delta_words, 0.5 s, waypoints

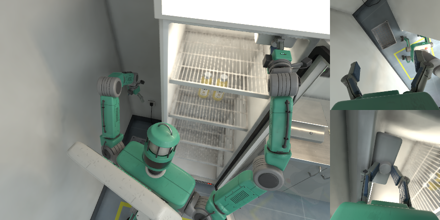R 416 446 637, 23 0 97, 4 100 -1, 29. L -222 1130 940, 0 100 0, 83 0 -55, 116. Base. Camera 2168, 0 81 59, 100 0 0

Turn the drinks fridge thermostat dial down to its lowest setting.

R right 3 up 2 tipnear 1 tipright 7 close 10 L right 1 tipaway 0 B500500500
